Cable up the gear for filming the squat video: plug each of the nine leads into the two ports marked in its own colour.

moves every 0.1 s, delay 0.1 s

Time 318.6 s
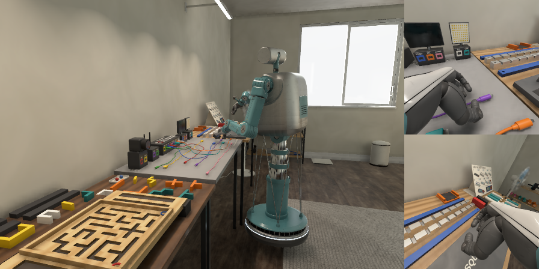C510 R571564847458591497493500600009t518530606i518564608m506543574e656558821 L540608779518578561596499473013t518473607i517433608m506457574e579572674

L503512512
L502508506
L501506502
hold
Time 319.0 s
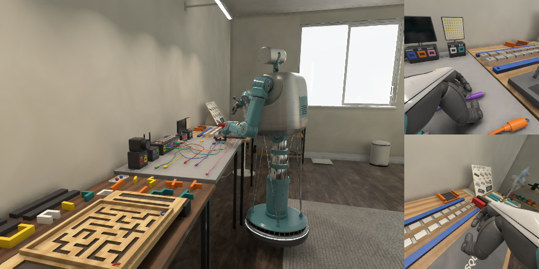C510 R571564847458591497493500600009t518530606i518564608m506543574e656558821 L541611783518577561596500472013t518473607i518433608m506457574e581572677

hold
Lt499500500
Li499500500
Lt500497500i500503500
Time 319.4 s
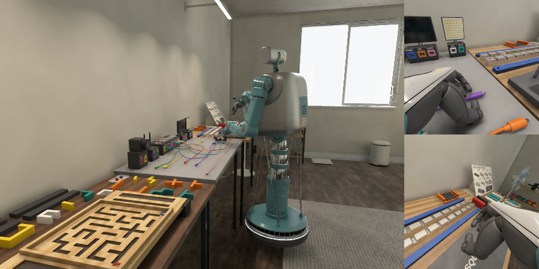C510 R571564847458591497493500600009t518530606i518564608m506543574e656558821 L541611783518577561596500472013t518473607i518433608m506457574e581572677

Lt500495500i500505500
hold
Li501505500
Li500505500
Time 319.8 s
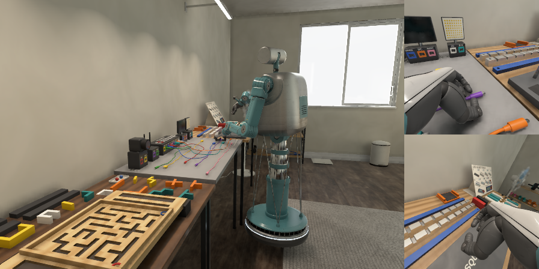C510 R571564847458591497493500600009t518530606i518564608m506543574e656558821 L541611783518577561596500472006t518469607i518438607m506457574e581572678

Lt499498500i500505500
Lt499498500i500504500
Lt499497500i500504501
Lt499499500i500505500
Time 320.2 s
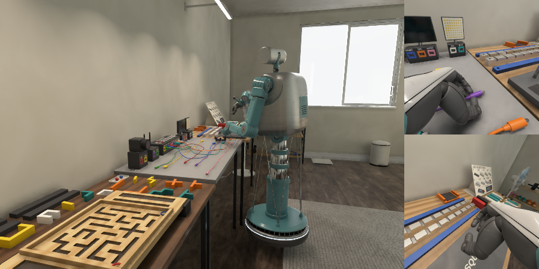C510 R571564847458591497493500600009t518530606i518564608m506543574e656558821 L541611783518577561596500472002t518467607i518443608m506457574e581572678

Lt500497498i501504498
Lt501487493i502511493m500500498
Lt502479488i504517488m500500497
Lt502478487i504519487m500500497
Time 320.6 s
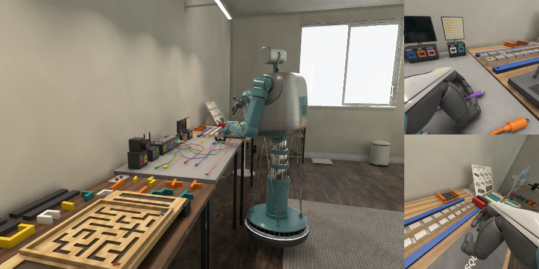C510 R571564847458591497493500600009t518530606i518564608m506543574e656558821 L541611783518577561596500472000t518465606i519444607m506457572e581572678

L500501500m500500497
L500499500m500500497
L500494500m500500497
L500489499t503481488i504518487m500500497
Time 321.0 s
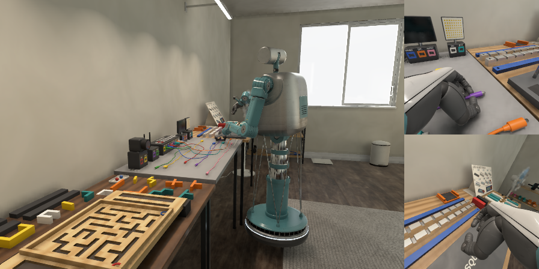C510 R571564847458591497493500600009t518530606i518564608m506543574e656558821 L542611783518578560596500472000t518465606i519444608m506457569e581572678

L499485499t502485491i503515490m500500497
L500484500t501489494i502511493m500500497
L500486501t501491495i502510494m500500497
L500491500m500500497
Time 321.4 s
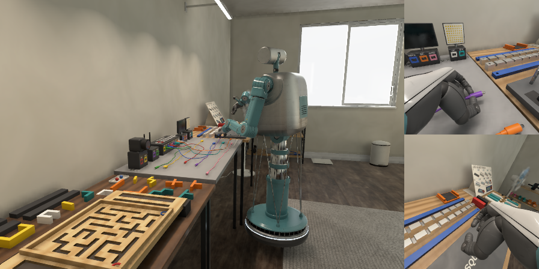C510 R571564847458591497493500600009t518530606i518564608m506543574e656558821 L541604783518578561596500472000t518465606i519444608m507457564e580572677

L500495500m500499498
hold
hold
hold
L498498498501498499500
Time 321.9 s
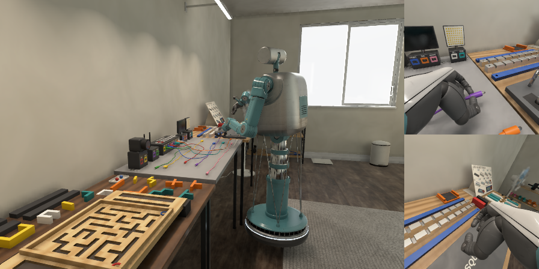C510 R571564847458591497493500600009t518530606i518564608m506543574e656558821 L541603783518577561596500472000t518465606i519444608m507456563e580572677

L495494495502496499500
L492489490504493498500
L489484486506491497500
L486480483508488496500e509501489
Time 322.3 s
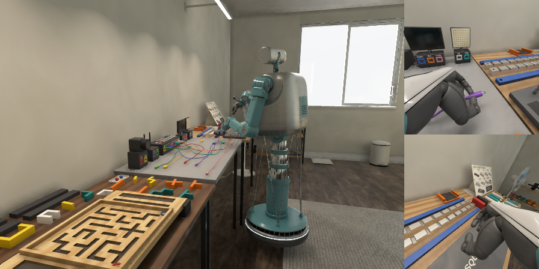C510 R571564847458591497493500600009t518530606i518564608m506543574e656558821 L538598779514573566598498481000t518465606i519444608m507456563e582572675

L484479480509485495500e512502490
L482481478509483496500e513502491
L482483478508483497500e508500490
L482485478508483497500m500499500e509500493
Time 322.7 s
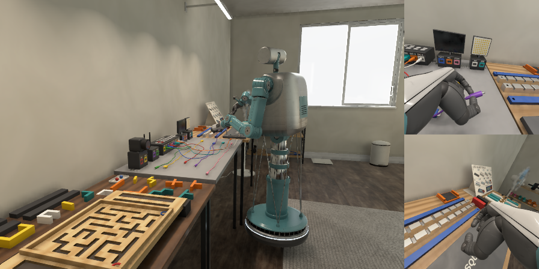C510 R571564847458591497493500600009t518530606i518564608m506543574e656558821 L529589770500563578599492507000t518465606i519444608m507456563e586573670

L481487478507482497500e509500495
L482488478507482498500e507501496
L482489478507482498500e503500495
L481491477506482498500e502500497
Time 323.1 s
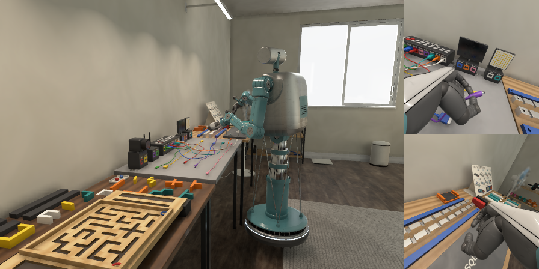C510 R571564847458591497493500600009t518530606i518564608m506543574e656558821 L522584761483555582595487528001t518465606i519444608m507455563e589573668

L480492477505482498500e504500502
L480495476504482498500e499500501
L479497475502482497500e496500502
L478500475501482496500e494500504
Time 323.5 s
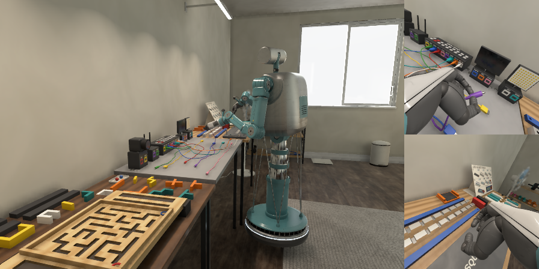C510 R571564847458591497493500600009t518530606i518564608m506543574e656558821 L512581751464552578584482551001t518465606i519444608m507455563e589573668

L477502475501482495500e492499505
L477503474500482495500e490499504
L477503473500483495500e492500507
L477503473501483495500e494500510
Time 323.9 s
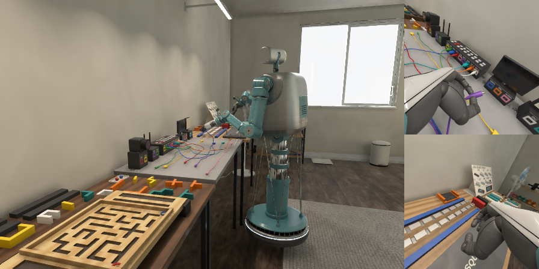C510 R571564847458591497493500600009t518530606i518564608m506543574e656558821 L502583739449554567566475571001t518465606i519444608m507455563e585573670

L478503474501483495500e490499507
L477505473501484494500e486498505
L475507471501486493500e485497505
L473511470500488491500e484496504
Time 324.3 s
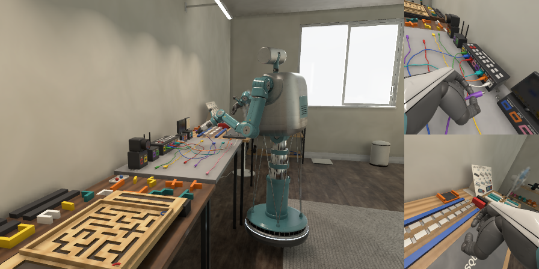C510 R571564847458591497493500600009t518530606i518564608m506543574e656558821 L490586725439559553543468584001t518465606i519444608m507455563e580572672

L472514468500490489500e481494502
L471517466500493487500t501489494i502511493e478493499
L471518466500495486500t501487493i503513492e475491497
L472519468501496486500t501485491i502515490e475490497
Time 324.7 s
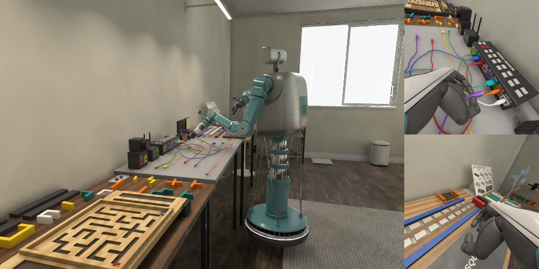C510 R571564847458591497493500600009t518530606i518564608m506543574e656558820 L478593711447570548528461588000t517465606i519444608m507455563e571569672

L473518472501496488500t502483490i502516489e475489499
L475517479501497491500t503481488i504518487
L478515487501498494500t503479487i504520485
L483512494500499497500
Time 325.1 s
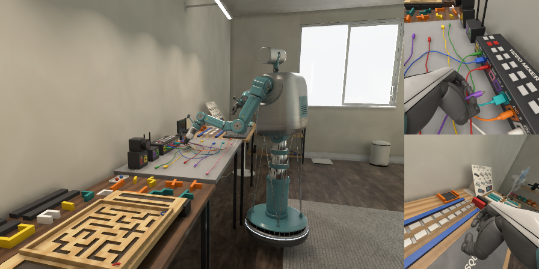C510 R571564847458591497493500600009t518530606i518564608m506543574e656558821 L469600703453575548520456588000t517465606i519444608m507455563e562565673

L488509500
L492506502500500500500i504519486
L495504502t503484491i503516490m500500499
Lt502488494i502513493m500499498
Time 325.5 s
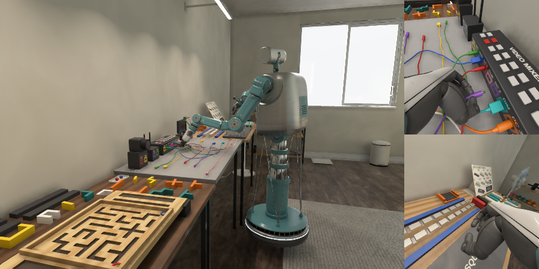C510 R571564847458591497493500600009t518530606i518564608m506543574e656558821 L465603704454575547519456588000t517465606i519444608m507455562e559563675

L499500500t502490495i502511494m500500499
hold
L500500500t502489494m500501501
hold
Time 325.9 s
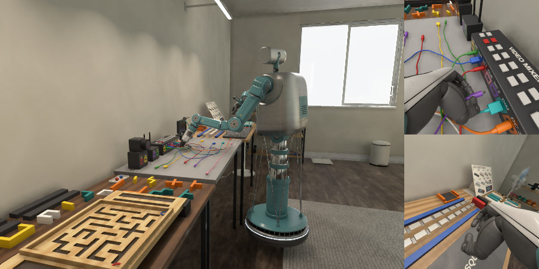C510 R571564847458591497493500600009t518530606i518564608m506543574e656558821 L464603704454575547519456588000t518465606i518444609m507455562e559563675

hold
hold
L498500501500501500500
L495500501500502500500
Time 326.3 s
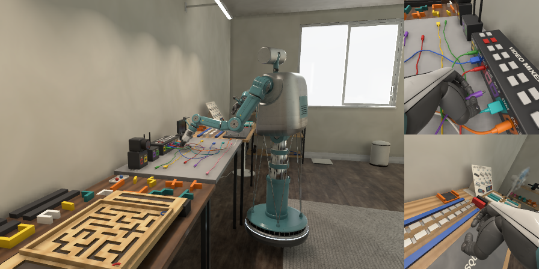C510 R571564847458591497493500600009t518530606i518564608m506543574e656558821 L464603704455575548520456588000t518465606i519444609m507455562e558563675

L492500502500503500500
L491499502501503500500
L491500502501502500500
L492500501500502500500
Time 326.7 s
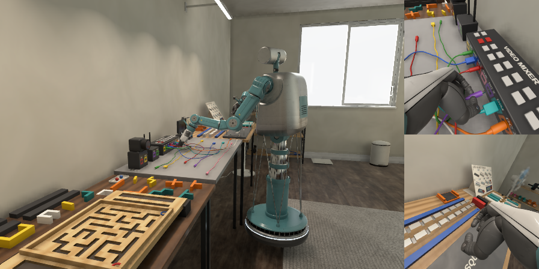C510 R571564847458591497493500600009t518530606i518564608m506543574e656558821 L461603705456575550523456587000t518465606i519444609m507455562e556561676

L494500502
L495500501
L496500502
L496500501t501488494i502512493
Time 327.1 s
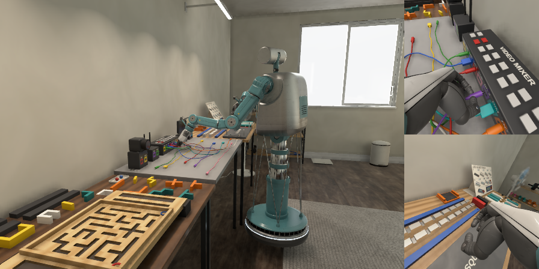C510 R571564847458591497493500600009t518530606i518564608m506543574e656558821 L459603705457575550524456587000t517465606i519444609m507455562e554560677

L497500501t502486492i503514491
Lt502484491i502516489
Lt503482489i501518487
Lt505480488i504520486
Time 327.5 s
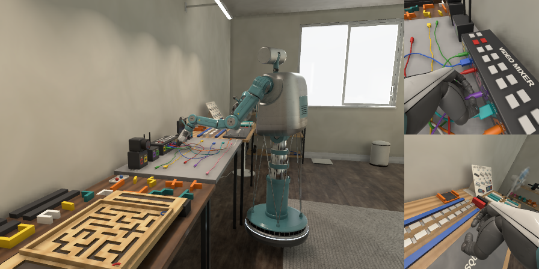C510 R571564847458591497493500600009t518530606i518564608m506543574e656558821 L458603705457575550524456587000t516465606i519444609m507455562e553559677

Lt505478486i504521484
Li505521484
hold
hold
L498500500500499501500t505474482i506524480
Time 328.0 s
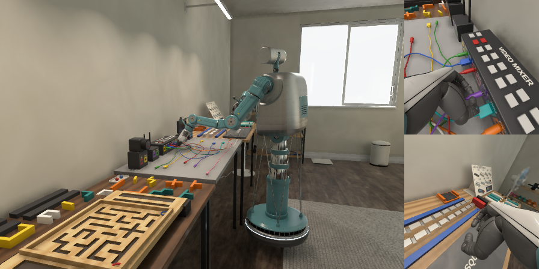C510 R571564847458591497493500600009t518530606i518564608m506543574e656558821 L458603706457575550524456587000t516465606i518444609m507455562e553559677

L497500500500498501500t506473480i507525478
L496499501501497501500i507526478
L495499501501497502500
L493498501500498502500
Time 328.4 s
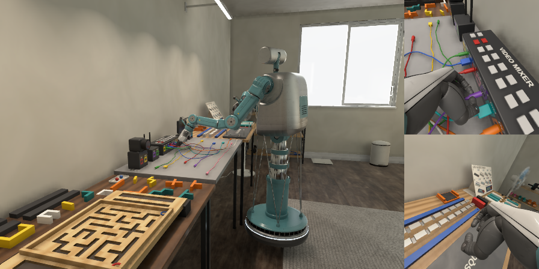C510 R571564847458591497493500600009t518530606i518564608m506543574e656558821 L458603706454574549522456587000t516464606i518444609m507455562e554560678

L493498500500498502500
L492497501
L492498501500498501500
L492497501500498502500
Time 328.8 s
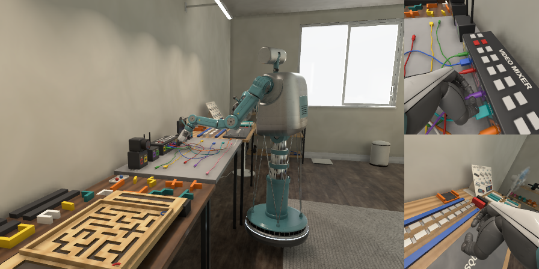C510 R571564847458591497493500600009t518530606i518564608m506543574e656558821 L457603706452574548520456587000t516464606i518444609m507455562e553559679

L492497501501498502500
L492498500
hold
hold
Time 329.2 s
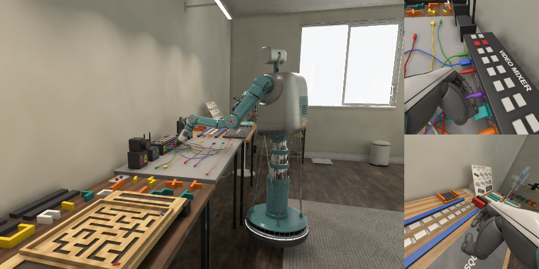C510 R571564847458591497493500600009t518530606i518564608m506543574e656558821 L457603706451573548519456588000t515464606i518444609m507455562e553559679

hold
L492498500500500501500
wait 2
L496499500t505479486i505521484
L499500500t502492496i502508496
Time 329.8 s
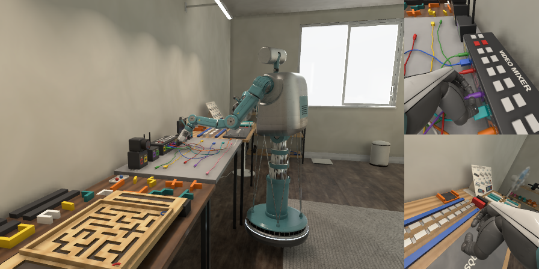C510 R571564847458591497493500600009t518530606i518564608m506543574e656558821 L456603706450573548519456588000t515464606i518444609m507455562e553559679

Lt500501500i500499500
L499500500t500502500
L499499500t500502500i499498500
L501498500t500503500i499498500
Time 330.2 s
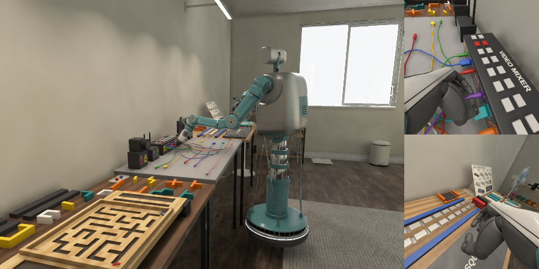C510 R571564847458591497493500600009t518530606i518564608m506543574e656558820 L456602706450572548520456588002t515466606i518442609m507455562e554560679

L504494499t500506500i499493499m500501502
L507489498t501505500i499492498m500501506
L512483496499501500500t502502500i499495499m500501509
L517479495498503500500t502500500i500499499m500501507e509505485
